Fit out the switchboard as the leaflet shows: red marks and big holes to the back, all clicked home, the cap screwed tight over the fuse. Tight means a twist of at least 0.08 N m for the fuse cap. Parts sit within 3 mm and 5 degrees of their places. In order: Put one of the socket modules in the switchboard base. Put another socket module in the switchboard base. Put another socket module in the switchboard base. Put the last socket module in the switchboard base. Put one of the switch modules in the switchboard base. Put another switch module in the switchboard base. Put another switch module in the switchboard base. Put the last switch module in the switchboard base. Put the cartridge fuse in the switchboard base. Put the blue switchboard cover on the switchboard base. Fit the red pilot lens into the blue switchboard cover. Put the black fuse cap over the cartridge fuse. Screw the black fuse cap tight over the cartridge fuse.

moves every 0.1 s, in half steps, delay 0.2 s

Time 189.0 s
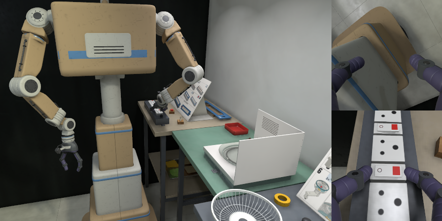C519 R491631627482563576597499524038t500474645i500529645e538552549 L383670512507598484405511528058t500538646i500463647e355556493

R501496502
R501494502
hold
hold
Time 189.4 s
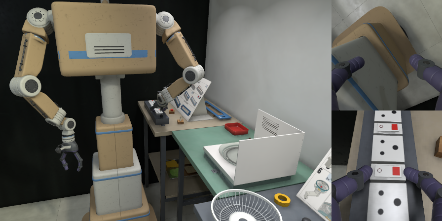C519 R491630627482564575597499524038t500474645i500528646e539552548 L383670513507598484405511528058t500538646i500463647e355556493

Rt500529488i500458480
Rt500510497i500484496
Rt500499500i500501500
Rt500497500i500503500
R498496501t500496500i500505500
Rt500492500i500508500
Rt500491501i500506501
Rt500494501
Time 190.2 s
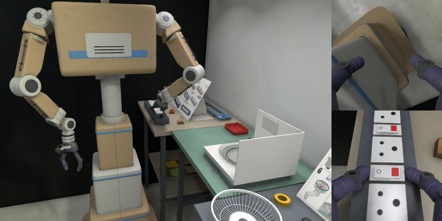C519 R491630628482563575597499524045t500470645i500531646e539552548 L383670513507598484405511528058t500538646i500463647e355556493

R499496498
R500486500
R500474500
R498468501
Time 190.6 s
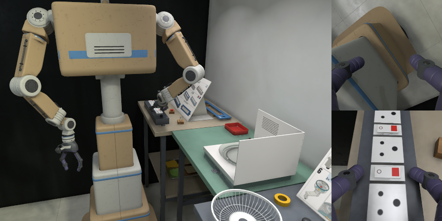C519 R491630627482564575597499524059t500462646i500537647e539552548 L383670513507598484405511528058t500538646i500463647e355556493

R500470500
R498480501
hold
hold
